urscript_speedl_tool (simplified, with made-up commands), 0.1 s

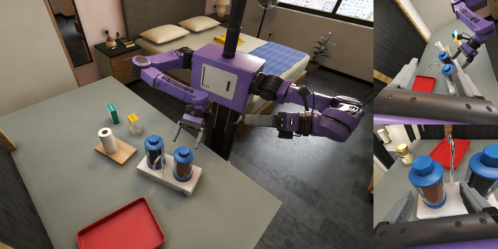R 20 648 559, -32 50 -81, -93 -1 36, 94. L 213 395 436, -89 29 36, 46 64 62, 72. Base. Camera 834, 3 69 72, 100 -4 0

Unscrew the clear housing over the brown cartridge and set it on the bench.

right: speedl(in_tool([0.090, 0.193, -0.048, 0.36, -0.01, -0.16]), a=5)
right: rq_move(0)
left: speedl(in_tool([-0.028, 0.030, 0.102, -0.44, -0.20, 1.68]), a=5)
left: rq_move(60)
set_base([0.000, 0.000, 0.00])
